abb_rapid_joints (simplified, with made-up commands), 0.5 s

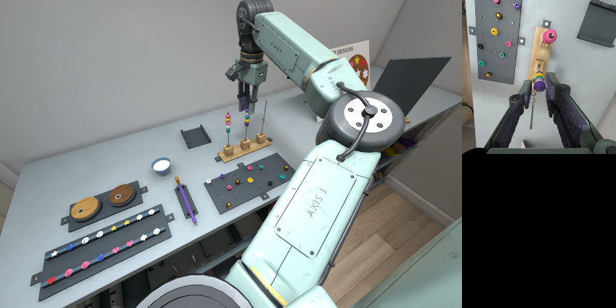R joints 75 110 -82 72 -73 104 -101, 694 -346 191, 0 0 -100, 98 20 0, 22. Torso joints 618. Base. Head -28 45. Camera 228 -38 524, 63 -33 -71, -46 -89 0
MoveAbsJ [75.1,110.4,-81.5,72.1,-72.8,103.6,-101.0], v10, fine, tool0;
g_MoveTo 22.5;
Set_torso [618.3];
Set_base [0.0,0.0,0.0];
Set_head [-27.6,45.0];

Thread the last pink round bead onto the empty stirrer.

MoveAbsJ [75.3,112.1,-80.1,72.8,-71.2,105.1,-99.1], v50, fine, tool0;
g_MoveTo 25.4;
Set_base [-0.1,-0.2,0.0];
